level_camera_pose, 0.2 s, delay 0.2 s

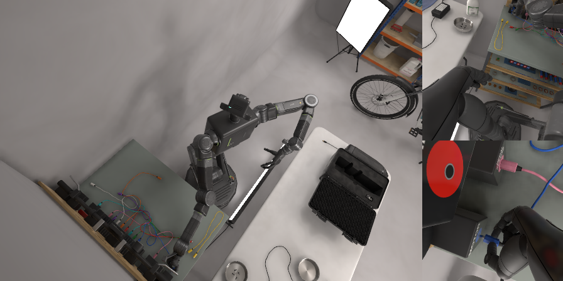R -5 1683 33, 20 61 -77, -57 71 42, 0, tips 17 37 106, 18 59 109, 6 45 62, -10 43 56, -22 42 51. L 542 1462 697, -68 66 31, 18 -27 95, 96, tips 15 12 123, 21 -106 124, 4 -106 125, -13 -107 122, -28 -104 102. Base. Camera 1720, 11 87 48, 99 -13 0
R499921258520561423443571542000t500500500i500500500m500500500r500500500l500500500 L636866424432566531518473595096t500500500i500500500m500500500r500500500l500500500 B500500500

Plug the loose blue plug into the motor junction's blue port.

R498920257520561423443571542000t503519488i504479486r500501499
